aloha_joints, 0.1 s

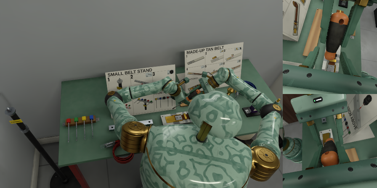R joints 84 25 -82 77 -84 84 -93, 488 -5 195, -27 65 -71, 92 39 0, 33. L joints 66 37 -69 111 -130 68 -18, 477 23 165, 26 -62 -74, -93 -38 -1, 56. Torso joints 377. Base. Camera -340 147 1188, 61 11 -79, 21 -98 3
[1.159, 0.643, -1.208, 1.938, -2.264, 1.181, -0.319, 0.51, 1.462, 0.437, -1.424, 1.351, -1.470, 1.468, -1.616, 0.30, 0.377, 0.000, 0.000, 0.000]

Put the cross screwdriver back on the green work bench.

[1.158, 0.642, -1.208, 1.938, -2.267, 1.179, -0.317, 0.51, 1.462, 0.438, -1.424, 1.351, -1.469, 1.468, -1.616, 0.00, 0.377, 0.000, 0.000, 0.000]
